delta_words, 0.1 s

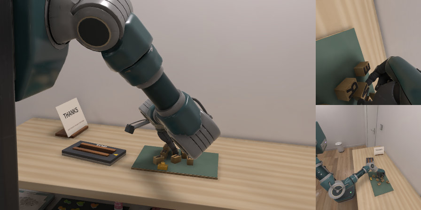R 83 478 1241, 53 85 5, -9 0 100, 17, tips 15 24 125, 15 68 125, 6 43 74, -10 40 66, -21 39 60. Base. Camera 1363, 1 25 97, 100 -5 0

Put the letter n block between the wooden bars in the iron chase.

R right 0 close 16t500511497i501488497m500500497r500500497l501500497 B500500500
